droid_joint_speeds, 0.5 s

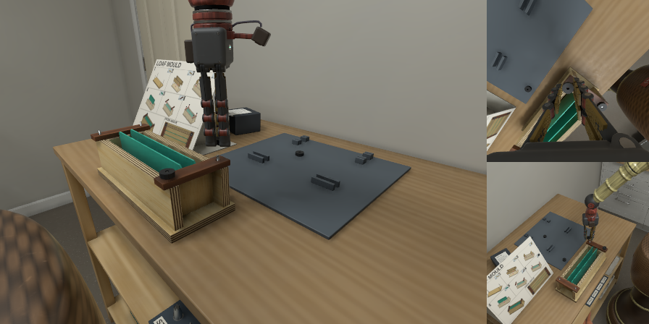R joints -23 4 35 103 -1 37 -109, 475 192 166, 1 0 -100, -74 -68 0, 24. Torso joints 306. Base. Camera 183 -218 325, 59 70 -40, 76 -65 -1

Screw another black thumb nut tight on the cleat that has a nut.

[-0.06, -0.07, 0.03, 0.09, 0.00, -0.05, -0.19, 0.99, 0.000, 0.000, 0.000, 0.000]
